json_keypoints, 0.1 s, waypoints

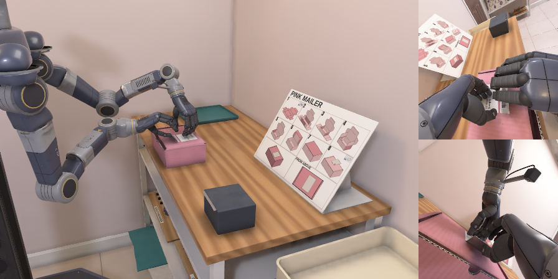R 530 39 960, 79 -14 -60, 60 0 80, 19, tips 15 30 124, 21 65 125, 4 65 126, -13 65 122, -28 67 109. L 572 55 949, -14 5 -99, -47 88 11, 31, tips 15 -23 125, 21 -70 125, 4 -70 125, -12 -71 122, -27 -73 109. Base. Camera 241 -1146 1419, 33 87 -38, 94 -35 0
{"right": {"points": [435.2, 55.7, 1031.5, 518.0, 38.5, 944.1, 541.8, 38.6, 975.4], "thumb": [15.2, 30.3, 124.2], "index": [21.4, 64.6, 125.3], "middle": [4.4, 64.7, 125.6], "ring": [-12.6, 64.7, 121.8], "little": [-28.0, 67.1, 109.1]}, "left": {"points": [589.5, 49.3, 1067.8, 560.2, 77.4, 952.0, 584.4, 32.5, 946.4], "thumb": [14.7, -23.5, 124.6], "index": [21.1, -69.9, 125.3], "middle": [3.8, -69.7, 125.1], "ring": [-12.4, -70.5, 121.6], "little": [-27.3, -72.9, 109.4]}, "base": [0.0, 0.0, 0.000]}

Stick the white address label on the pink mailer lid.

{"right": {"points": [436.8, 56.1, 1033.7, 517.8, 38.9, 944.4, 543.1, 39.0, 976.8], "thumb": [15.1, 27.6, 124.2], "index": [21.5, 64.6, 125.3], "middle": [4.4, 64.8, 125.6], "ring": [-12.6, 64.9, 121.9], "little": [-28.0, 67.2, 109.1]}, "left": {"points": [588.6, 49.0, 1053.6, 559.7, 76.5, 937.6, 584.0, 32.1, 932.2], "thumb": [14.5, -23.5, 124.3], "index": [20.8, -69.9, 125.1], "middle": [3.8, -69.9, 125.2], "ring": [-12.5, -71.0, 121.7], "little": [-27.1, -72.6, 109.6]}, "base": [0.1, -0.1, 0.000]}
